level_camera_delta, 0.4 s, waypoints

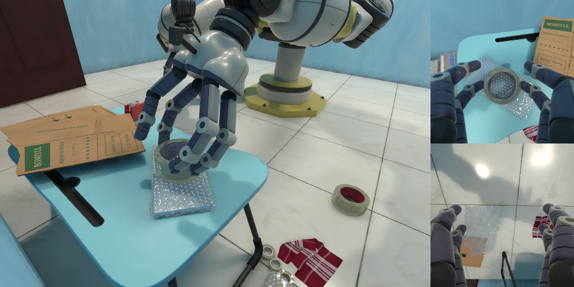R -130 349 1090, 0 100 0, 81 0 -58, 202, tips 30 -117 235, 29 116 235, -29 116 235, -29 -116 235. L -83 249 379, -46 80 -40, -66 0 75, 108, tips 29 67 235, 29 -67 235, -29 -60 234, -29 61 234. Camera 586, 2 53 85, 100 -3 0

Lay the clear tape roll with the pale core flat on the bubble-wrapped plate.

R500500500 L500494500500500500515t500511500i500488500m500483501r500517500
